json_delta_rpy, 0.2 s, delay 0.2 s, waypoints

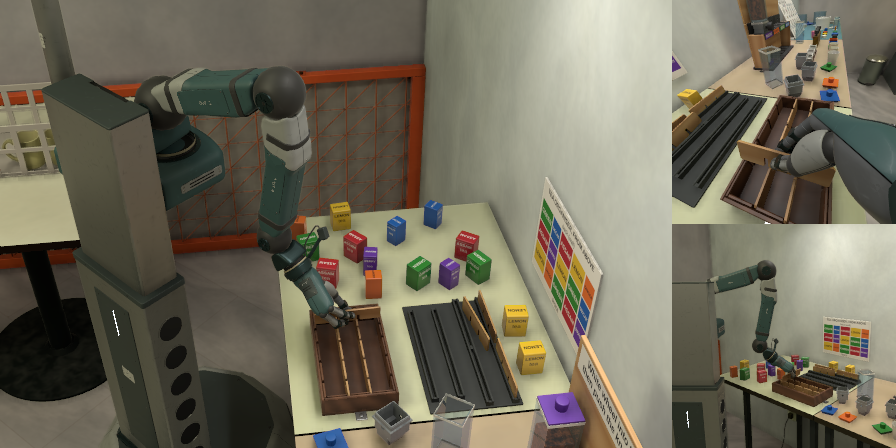R 163 -433 93, 61 -30 -74, -64 -74 -23, 0, tips 15 41 125, 21 55 126, 4 55 126. Base. Camera -827 -1345 1356, 58 55 -60, 68 -73 -2

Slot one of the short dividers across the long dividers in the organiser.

{"arm": {"position": {"x": -2.0, "y": -2.6, "z": -5.7}, "rotation": {"roll": 2.5, "pitch": 0.3, "yaw": -0.5}, "thumb": {"thumb_x": 2.7, "thumb_y": 15.6, "thumb_z": -5.8}, "index": {"index_x": -0.2, "index_y": -10.7, "index_z": -4.3}, "middle": {"middle_x": 0.6, "middle_y": -5.6, "middle_z": -2.7}}, "base": {"forward": -0.2, "left": 0.0, "turn_left": 0.0}}
